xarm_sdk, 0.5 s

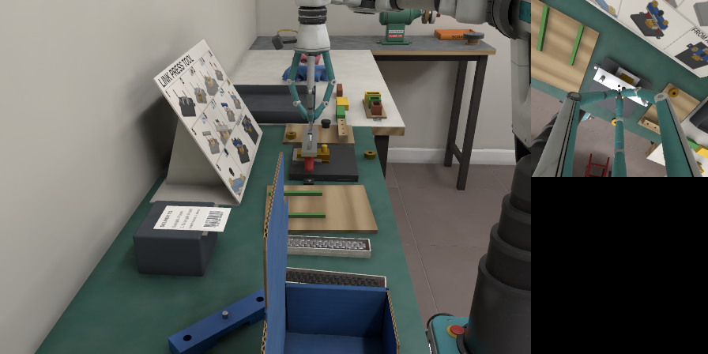R 470 -127 132, 0 0 -100, 4 -100 0, 6, tips 0 -9 199, 8 5 199, -8 5 199. Base. Camera 409 926 480, 14 -89 -43, -99 -15 -2
arm.set_servo_cartesian([470.0, -126.8, 131.6, -179.9, -0.2, 2.0])
arm.set_gripper_position(29)
arm.move_thumb(0.0, -9.3, 198.6)
arm.move_index(8.0, 4.5, 198.9)
arm.move_middle(-8.4, 4.7, 199.0)
base.move(0.0, 0.0, 0.0)

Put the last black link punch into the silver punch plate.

arm.set_servo_cartesian([469.7, -126.7, 122.8, -179.8, -0.1, 2.4])
arm.set_gripper_position(0)
arm.move_thumb(0.0, 0.4, 195.5)
arm.move_index(-5.2, -3.0, 193.4)
arm.move_middle(5.0, -3.0, 193.5)
base.move(0.0, 0.1, 0.0)
